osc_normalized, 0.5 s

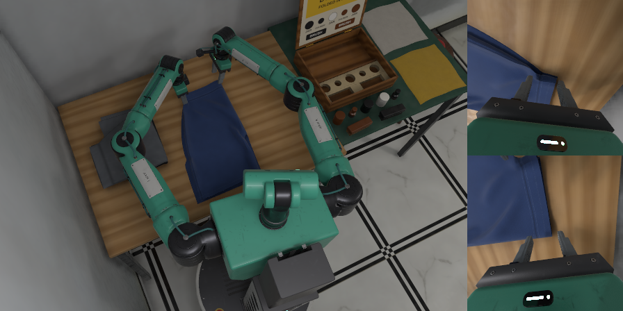R 785 -65 75, -8 17 -98, 99 11 -7, 52. L 748 103 50, -4 -10 -99, 99 11 -5, 52. Base. Camera -209 240 1559, 38 -15 -91, -32 -95 3

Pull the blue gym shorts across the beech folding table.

[0.003, -0.001, 0.004, 0.000, 0.000, 0.000, 0.05, 0.062, -0.071, 0.033, -0.053, 0.026, -0.002, 0.05, 0.000, 0.000, 0.000]
